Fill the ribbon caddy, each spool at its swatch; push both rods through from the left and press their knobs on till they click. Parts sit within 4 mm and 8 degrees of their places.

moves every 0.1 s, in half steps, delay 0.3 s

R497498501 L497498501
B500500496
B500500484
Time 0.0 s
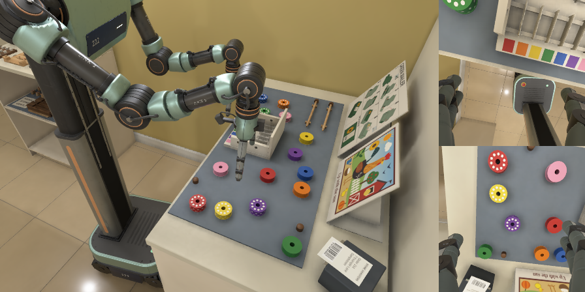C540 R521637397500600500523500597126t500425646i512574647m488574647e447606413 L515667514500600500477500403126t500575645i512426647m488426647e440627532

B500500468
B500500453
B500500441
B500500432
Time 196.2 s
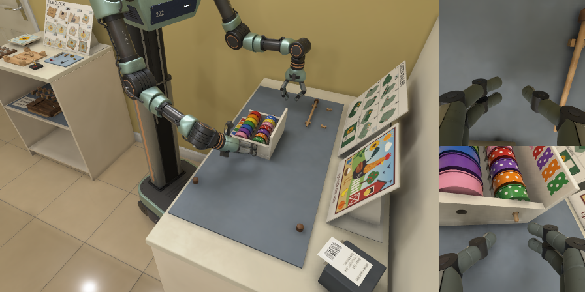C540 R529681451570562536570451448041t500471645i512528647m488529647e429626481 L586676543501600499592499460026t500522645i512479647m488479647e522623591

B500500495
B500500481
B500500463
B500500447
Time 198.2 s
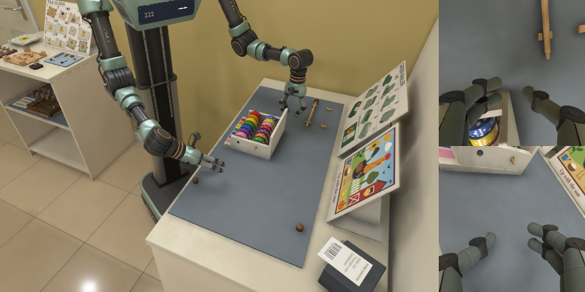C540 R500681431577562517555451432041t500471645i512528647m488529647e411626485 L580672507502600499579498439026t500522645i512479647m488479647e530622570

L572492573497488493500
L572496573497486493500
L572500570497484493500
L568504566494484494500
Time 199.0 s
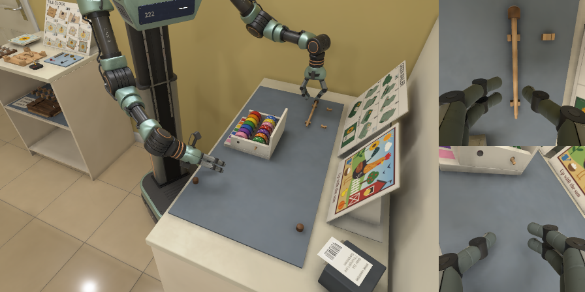C540 R500680431577562517555451432041t500471645i512528647m488529647e411626485 L610670536510599495588488454026t500522645i512479647m488479647e548608595

L500514504
hold
hold
hold
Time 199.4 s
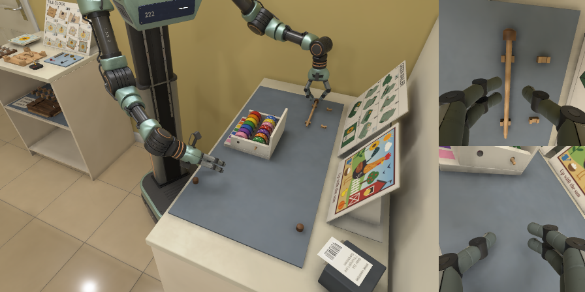C540 R500681431577562517555451432041t500471645i512528647m488529647e411626485 L614675540512599494590487459026t500522645i512479647m488479647e548608595

hold
hold
L497516501
L498534499
L498542499
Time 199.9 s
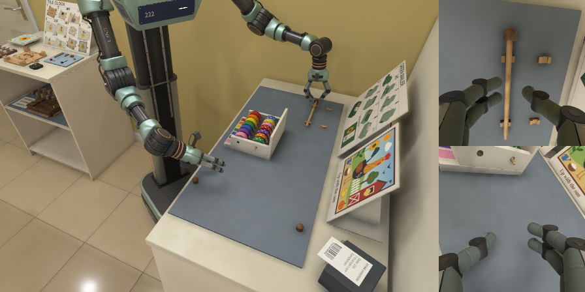C540 R500680431577562517555451432041t500471645i512528647m488529647e411626485 L614675540512599494590487459026t500522645i512479647m488479647e548608596

L498536499499500497500i500501500m500501500
L499532502t500496499i500503499m500504499
L496528502t500498500i500502500m500501500
L496522502t500497499i500503499m500503499
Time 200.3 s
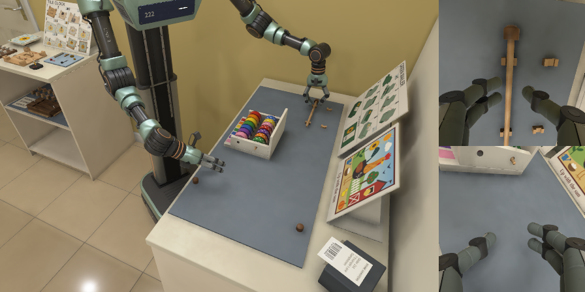C540 R500681431577562517555451432041t500471645i512528647m488529647e411626485 L614682539512599494590487459026t500522645i512479647m488479647e546610593

L497516501t500501500i500499500m500499500
L497508501t500500501i500500501
Li500499501
L497500501t500498501i500503501m500503501
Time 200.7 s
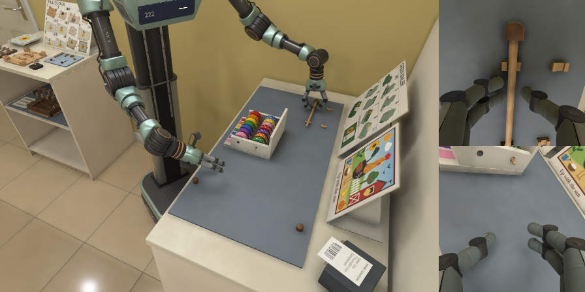C540 R500680432577562517555451432041t500471645i512528647m488529647e411626485 L614688540513599494590486459021t500520645i512482646m488482646e545612590

Lt500495500i500504500
Lt500494500i500505500m500504500
Lt500494500i500505500m500505500
Lt500495500i500505500m500505500
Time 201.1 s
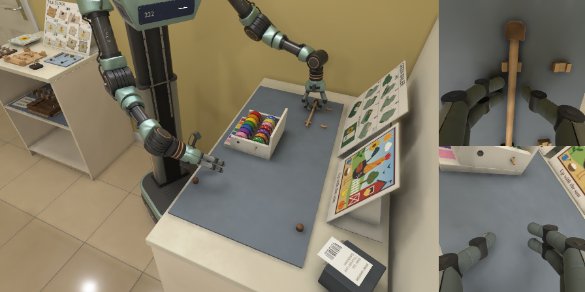C540 R500680432577562517555451432041t500471645i512528647m488529647e411626485 L614688540513599494590486459018t500518646i512483647m488483647e545612590

Lt500495500i500505500
Lt500494500i500499500m500505500
Lt500494497i500504498m500503498
Lt500485492i500512495m500511495
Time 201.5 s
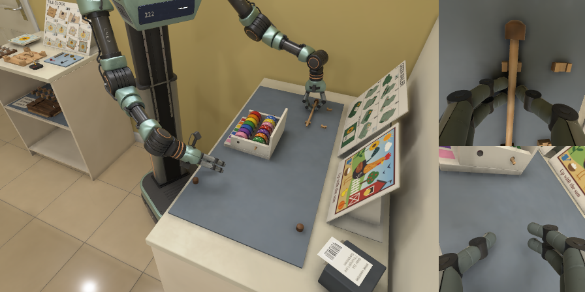C540 R500680431577562517555451432041t500471645i512528647m488529647e411626485 L614688540513599494590486459008t500513646i512488647m488488647e545612590

Lt500476486i500520491m500518491
L499496502t500475485i500521490m500520490
L499484502i500521490m500521490
L497470501
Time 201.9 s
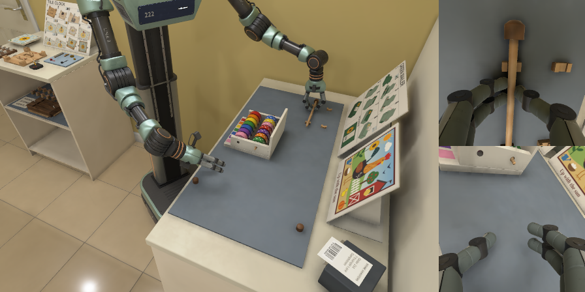C540 R500681431577562517555451432041t500471645i512528647m488529647e411626485 L614689540513599494590486459004t500510645i512489646m488488646e545612589

L487466499500504500500
L473472498501506503500
L471484498501508503500
L473492498501506503500
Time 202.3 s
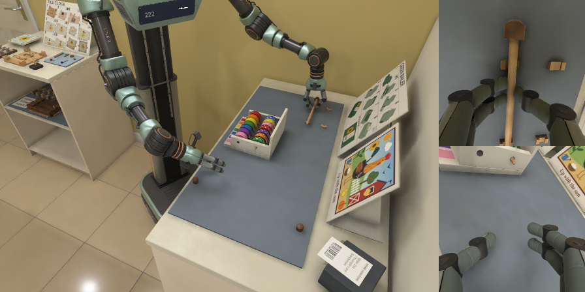C540 R500681431577562517555451432041t500471645i512528647m488529647e411626485 L614684539513599494590486458004t500509645i512489646m488489646e545611592

L482498498502504501500
hold
hold
hold
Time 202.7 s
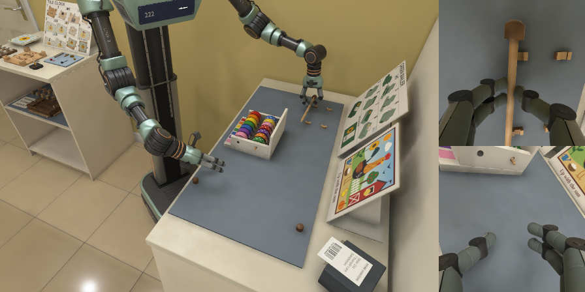C540 R500680432577562517555451432041t500471645i512528647m488529647e411626485 L609683539511599494588487455004t500509645i512489646m488489646e544611595

B500500501
B502495510
B506487527
B510478545
B512473558
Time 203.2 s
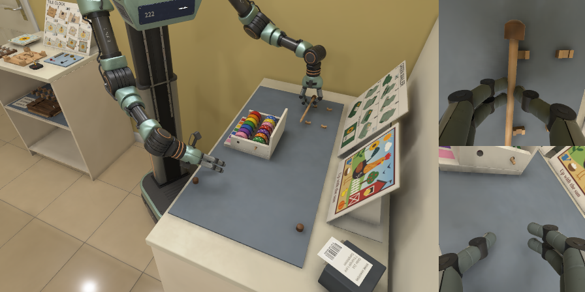C540 R500680432577562517555451433041t500471645i512528647m488529647e411626485 L609683539511599495588488454004t500509645i512489646m488489646e543611595

B513471562
B513472560
B511478547
B507486531
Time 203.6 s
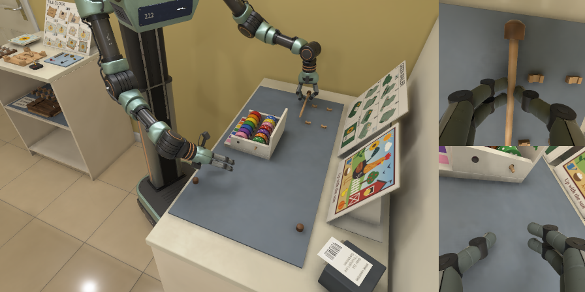C540 R510680432574562526562451439041t500471645i512528647m488529647e415626476 L606683551512599496593488464004t500509645i512489646m488489646e535611599

hold
hold
hold
hold
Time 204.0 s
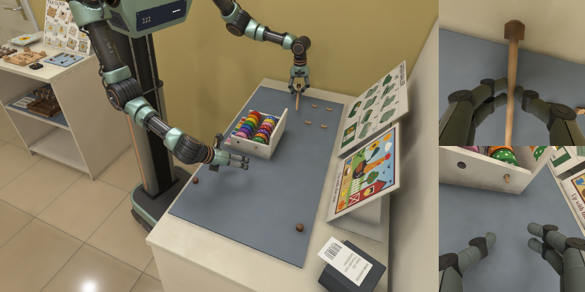C540 R522681434570562536570451449041t500471645i512528647m488529647e422626464 L599682566512599498597488478004t500509644i512489646m488489646e522611604

Lt500477487
hold
hold
hold
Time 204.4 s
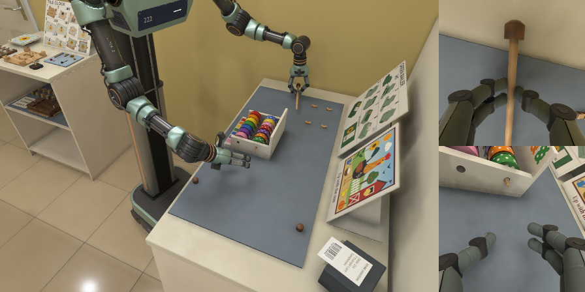C540 R522680436570562536570451449041t500471645i512528647m488529647e422626465 L600683567512599498597488478004t500509645i512489646m488489646e523611604

hold
hold
R495482508504498498500 L489482498500502500500
R494470517505494496500 L477466495501504503500
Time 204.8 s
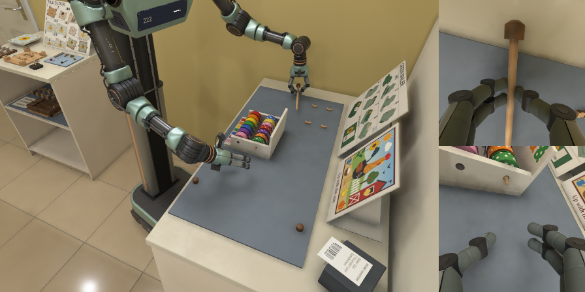C540 R522681435570562536570451448041t500471645i512528647m488529647e422626464 L600683566512599498597488478004t500509645i512489646m488489646e523611604

R491478534509490494500 L456466491502508504500
R487498555512486491500 L435476488503510507500
R486516571514484490500 L417488486503512507500
R487524577514484490500 L407496482502512508500
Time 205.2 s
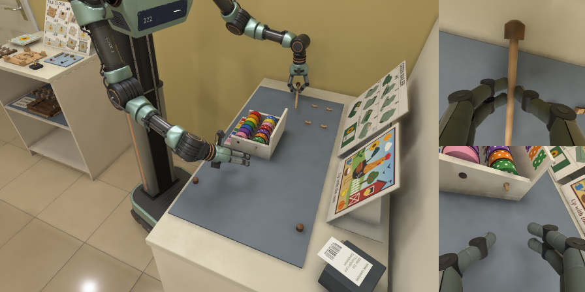C540 R521677437570560539571451449041t500471645i512528647m488529647e421627466 L597679566511599498596489476004t500509645i512489646m488489646e522610608

R491528572514486490500 L404504480504514509500
R494526560512488491500 L408506478502514508500
R499520544508490495500 L420508476503512507500
R503514530504494498500 L436508479503508507500
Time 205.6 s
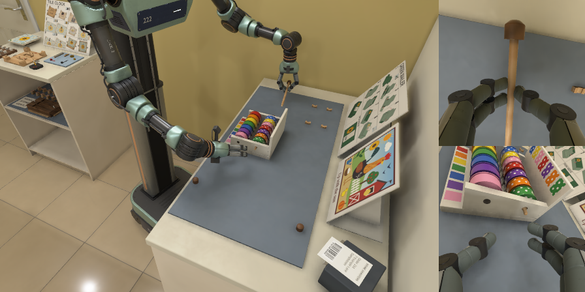C540 R519680452569551552573451452041t500471645i512528647m488529647e420628471 L580677563506600499594494468004t500509645i512489646m488489646e514611614

R502506515503496499500 L456508480501506506500
L473508483
L484504488
L493500496i500522489
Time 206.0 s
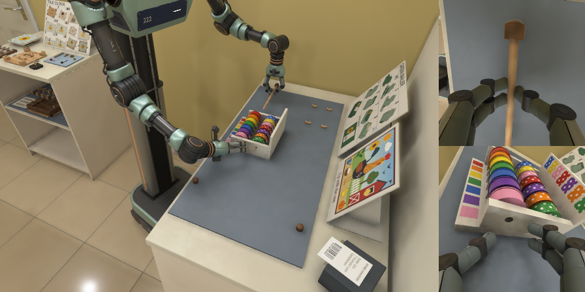C540 R520684461567545558574450454041t500471645i512528647m488529647e423628472 L565679558501600501592499460004t500509645i512489646m488489646e507615613

hold
hold
L497498501500502500500
hold
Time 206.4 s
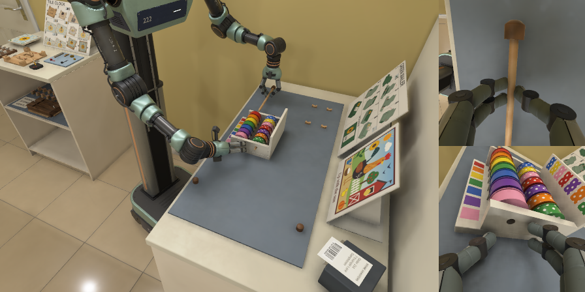C540 R520684461567545559574451454041t500471645i512528647m488529647e423628472 L562680556501600501591500459004t500509645i512489646m488489646e505617611

R498498503 L494498491
R500498507 L490500482
L487500475
L489498476
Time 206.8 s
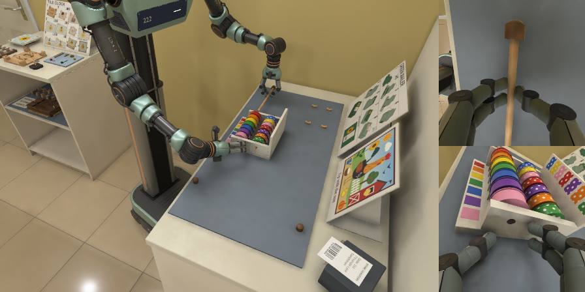C540 R520684461567545559574451454041t500471645i512528647m488529647e423628472 L562680556501600501591500458004t500509645i512489646m488489646e505617611

L489498479
L490498482
L489498484
L490498482
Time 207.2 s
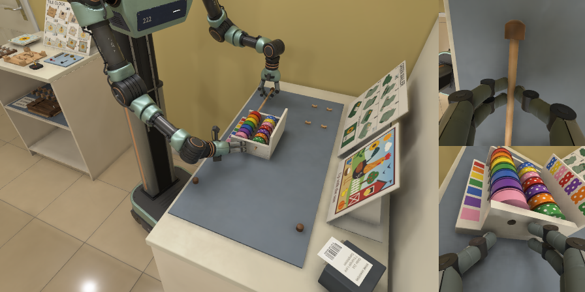C540 R520685462567545559574451454041t500471645i512529647m488529647e423628473 L560681551501600501591500459004t500509645i512489646m488489646e503621606

L490498482
Rt500499501 L490498482
L490498482
L489498479
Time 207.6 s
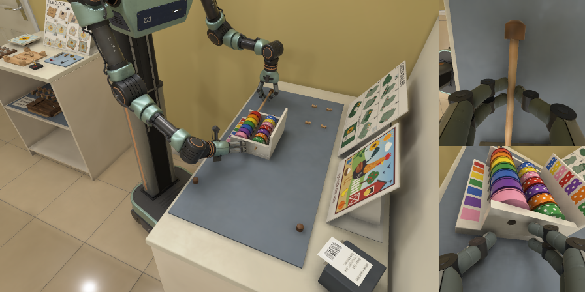C540 R520685462567545559574451454041t500471645i512529647m488529647e423628473 L558681547501600501591500459004t500509645i512489646m488489646e500623601

L486498477
R501498506501500498500 L486498477
hold
Ri500499500 L495496490
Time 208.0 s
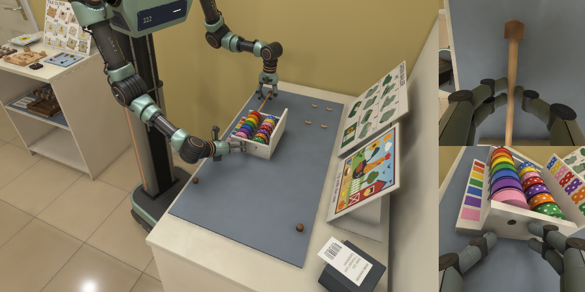C540 R520684462567546559574451454041t500471646i512529647m488529647e423628472 L557681545501600502591500459004t500510645i512489646m488489646e499624598

hold
L496498495
Lt500483491i500517492m500516493
Lt500494498i500506498m500506498
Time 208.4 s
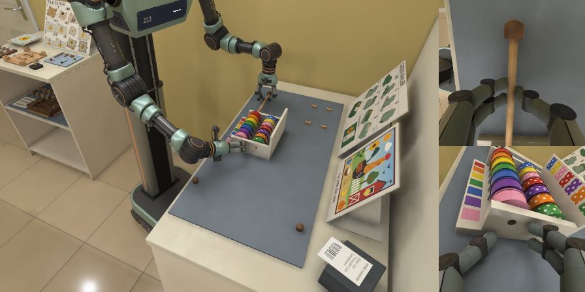C540 R520684461567545559574451454041t500471646i512529647m488529647e423628472 L556681542501600502591500459004t500510645i512489646m488489646e498626596

Rt500498500 Lt500501500i500499500m500499500
Lt500502500i500498500m500498500
Lt500502499i500497500m500497500
Lt500502500i500497500m500497500
Lt500502500
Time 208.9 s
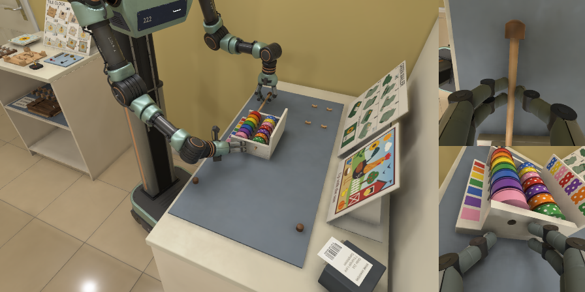C540 R520684461567545559574451454041t500471646i512529647m488529647e423628472 L556681542501600502591500459007t500512645i512488646m488488646e497626595

Lt500502500i500499500m500499500
L499496502t500502500
L501480506t500502500i500499500
L504462512m500499500
L515460528
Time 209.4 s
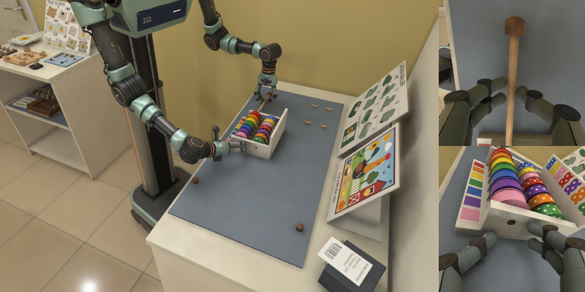C540 R520684461567545559574451454041t500470645i512528647m488529647e423628472 L556681542501600501591500459013t500515645i512485646m488485646e497626595

L527468547t500501500
L536480563499500502500
L543490571
L543502574
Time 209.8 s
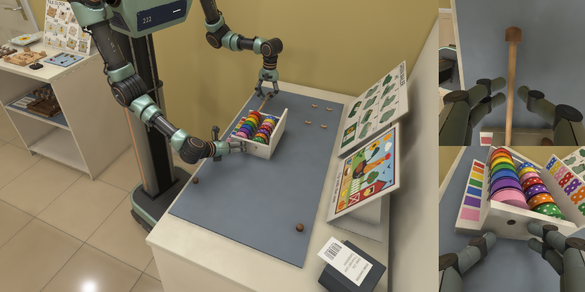C540 R520684461567545559574451454041t500470645i512528647m488529647e423628473 L558674545501600501591500458015t500516645i512484646m488484646e503622603

L539510569497500501500
Ri500500501 L532522558
L524532541
Rt500499501 L510534518
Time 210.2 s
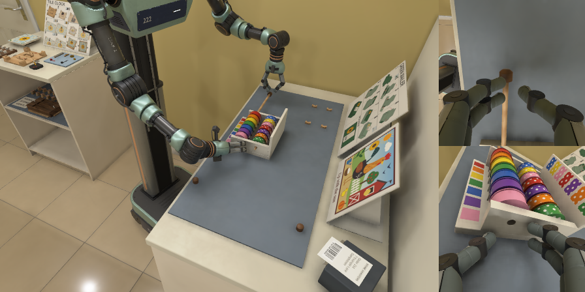C540 R520684461567545559574451454041t500470645i512528647m488529647e423628472 L567673559500600501591500458016t500517645i512484646m488484646e512610617

Ri500501500 L501530503
L495516497
L497506498
Rt500499500
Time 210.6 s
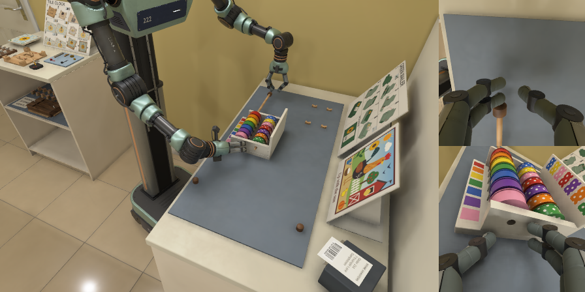C540 R520684461567545559574450454041t500470645i512528647m488529647e423628472 L571679566499600500591500458016t500517645i512484646m488484646e513608619

L499498502
L497496501
R502498508 L494496494
L491494488
